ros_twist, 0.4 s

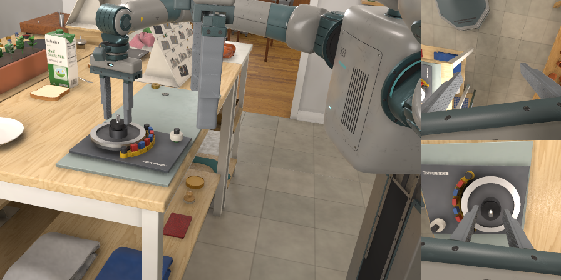R 636 -263 95, 0 0 -100, 88 -47 0, 53. L 459 243 353, 0 0 -100, 0 100 0, 128. Base. Camera 514 784 565, -12 -88 -45, -99 9 7

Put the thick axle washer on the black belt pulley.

right_twist: {linear: {x: -0.061, y: -0.191, z: 0.048}, angular: {x: 0.00, y: 0.00, z: 0.06}}
right_gripper: {position: 0.053}
left_twist: {linear: {x: 0.000, y: 0.001, z: 0.000}, angular: {x: 0.00, y: 0.00, z: 0.00}}
left_gripper: {position: 0.128}
cmd_vel: {linear: {x: 0.000, y: 0.000}, angular: {z: 0.000}}
